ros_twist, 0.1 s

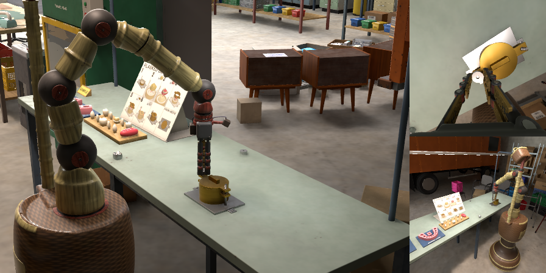R 467 -50 962, 0 0 -100, -38 -92 0, 29. Base. Camera -428 -1745 1786, 44 83 -35, 88 -47 0

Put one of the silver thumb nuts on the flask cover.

twist: {linear: {x: 0.000, y: 0.000, z: 0.000}, angular: {x: 0.00, y: 0.00, z: -2.00}}
gripper: {position: 0.019}
cmd_vel: {linear: {x: 0.000, y: 0.000}, angular: {z: 0.00}}
